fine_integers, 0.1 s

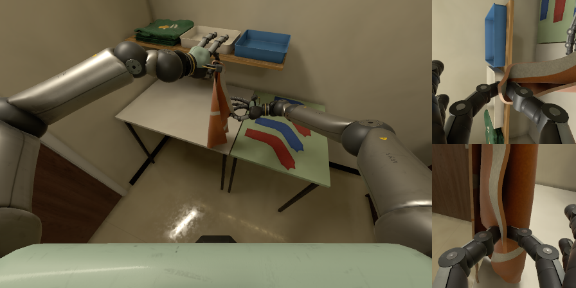R 728 -87 1025, 17 95 -27, 97 -12 19, 0, tips 0 -12 146, 23 78 145, 0 6 147, -23 78 145. L 708 0 1288, 79 -54 -30, -26 16 -95, 0, tips 0 10 146, 23 -78 145, 0 -6 148, -23 -78 145. Base. Head 0 53. Camera 132 0 1546, 60 0 -80, 0 -100 0
72815,-8729,102458,-14546,-14801,-12997,40,0,-1184,14586,2303,7790,14482,0,626,14737,-2303,7751,14494,70824,-34,128751,-10299,19109,-14123,0,0,1043,14567,2303,-7772,14540,0,-618,14755,-2303,-7771,14486,0,0,0,-5,9182

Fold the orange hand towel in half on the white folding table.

74037,-9891,103596,-14895,-15695,-13779,0,0,2317,12259,2303,7799,14475,0,-4209,10636,-2303,7759,14487,70473,535,128758,-10255,18998,-14113,16,0,-2381,12214,2303,-7765,14545,0,4146,10607,-2303,-7826,14502,-3,-8,1,-31,9182
